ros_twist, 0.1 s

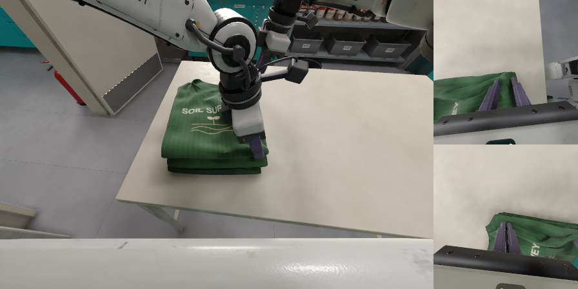R 622 -127 901, 0 18 -98, -100 0 0, 4. L 369 -104 891, 0 -35 -94, -100 0 0, 34. Base. Head 0 55. Camera 142 0 1224, 57 0 -82, 0 -100 0

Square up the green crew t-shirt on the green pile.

right_twist: {linear: {x: 0.000, y: 0.000, z: 0.000}, angular: {x: 0.00, y: 0.00, z: 0.00}}
right_gripper: {position: 0.005}
left_twist: {linear: {x: -0.010, y: 0.000, z: 0.001}, angular: {x: 0.00, y: 0.00, z: 0.00}}
left_gripper: {position: 0.030}
cmd_vel: {linear: {x: 0.000, y: 0.000}, angular: {z: 0.00}}
head: {pan: 0.00, tilt: 0.00}
